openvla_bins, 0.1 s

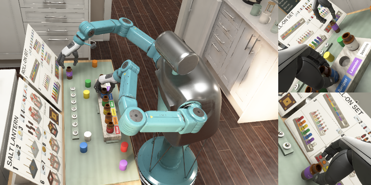R -387 -153 1388, -19 74 65, -82 25 -52, 50, tips 15 14 124, 21 79 125, 4 79 125. L -180 -7 1307, -20 70 68, 97 24 4, 27, tips 15 -25 124, 21 -66 126, 4 -67 125. Base. Camera 996, 13 -72 -68

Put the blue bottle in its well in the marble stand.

128 128 128 128 128 128 133 128 128 128 128 128 128 128 128 128 128 128 129 128 128 128 32 128 128 128 128 128 128 128 128 128 128 128 128
